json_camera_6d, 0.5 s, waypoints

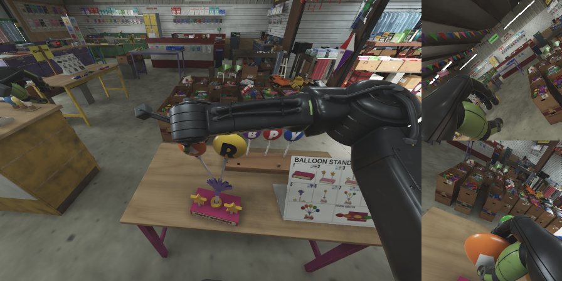R -65 9 471, -19 61 77, 23 -73 64, 42, tips 16 16 125, 21 73 125, 4 73 125, -12 71 121, -28 69 109. L -541 -148 465, -9 19 98, 10 98 -18, 22, tips 16 -28 125, 24 -65 126, 6 -66 125, -10 -40 66, -21 -39 60. Base. Camera 699, 0 -78 -63
{"right": {"position": [-0.065, 0.009, 0.471], "rotation": [-0.954, -0.299, -0.003, 0.227, -0.732, 0.643], "gripper": 0.042, "thumb": [0.016, 0.016, 0.125], "index": [0.021, 0.073, 0.125], "middle": [0.004, 0.073, 0.125], "ring": [-0.012, 0.071, 0.121], "little": [-0.028, 0.069, 0.109]}, "left": {"position": [-0.541, -0.148, 0.465], "rotation": [0.990, -0.085, 0.109, 0.104, 0.978, -0.182], "gripper": 0.022, "thumb": [0.016, -0.028, 0.125], "index": [0.024, -0.065, 0.126], "middle": [0.006, -0.066, 0.125], "ring": [-0.010, -0.040, 0.066], "little": [-0.021, -0.039, 0.060]}, "base": [0.000, 0.000, 0.000]}

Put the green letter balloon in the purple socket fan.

{"right": {"position": [-0.065, 0.009, 0.471], "rotation": [-0.954, -0.299, -0.003, 0.227, -0.733, 0.642], "gripper": 0.057, "thumb": [0.015, 0.010, 0.125], "index": [0.021, 0.083, 0.125], "middle": [0.005, 0.082, 0.125], "ring": [-0.012, 0.082, 0.121], "little": [-0.028, 0.085, 0.109]}, "left": {"position": [-0.541, -0.148, 0.465], "rotation": [0.990, -0.085, 0.109, 0.104, 0.978, -0.182], "gripper": 0.022, "thumb": [0.016, -0.028, 0.124], "index": [0.024, -0.065, 0.126], "middle": [0.006, -0.066, 0.125], "ring": [-0.010, -0.040, 0.066], "little": [-0.021, -0.039, 0.060]}, "base": [0.000, 0.000, 0.000]}
